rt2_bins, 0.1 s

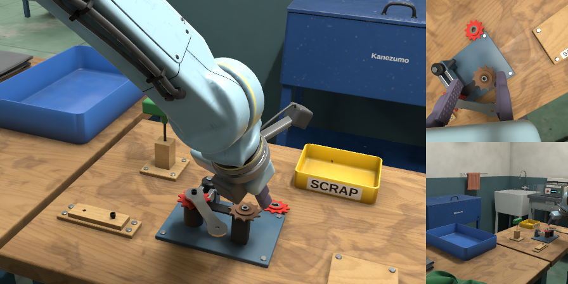R 510 -337 899, 47 -21 -86, -41 -91 0, 54. Camera -14 -439 1272, 83 27 -48, 33 -94 4

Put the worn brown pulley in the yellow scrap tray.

0 128 128 128 128 128 128 65
